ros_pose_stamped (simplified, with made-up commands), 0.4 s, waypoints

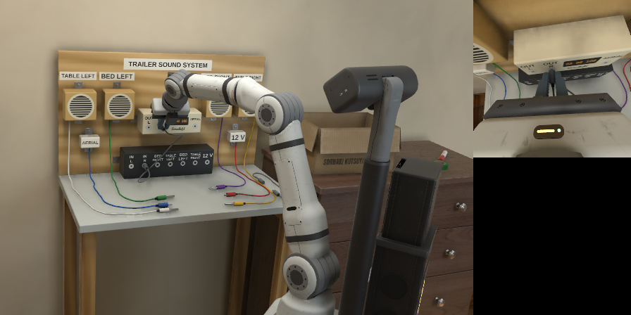R 669 -276 188, 49 -47 -73, -69 -72 0, 12. Base. Camera -257 1293 686, 37 -88 -31, -91 -41 9
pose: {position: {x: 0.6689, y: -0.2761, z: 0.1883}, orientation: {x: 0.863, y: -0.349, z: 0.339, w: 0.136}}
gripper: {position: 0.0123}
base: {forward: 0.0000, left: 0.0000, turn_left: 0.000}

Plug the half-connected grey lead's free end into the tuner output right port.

pose: {position: {x: 0.6758, y: -0.2848, z: 0.1869}, orientation: {x: 0.857, y: -0.350, z: 0.351, w: 0.141}}
gripper: {position: 0.0002}
base: {forward: 0.0002, left: 0.0000, turn_left: 0.000}
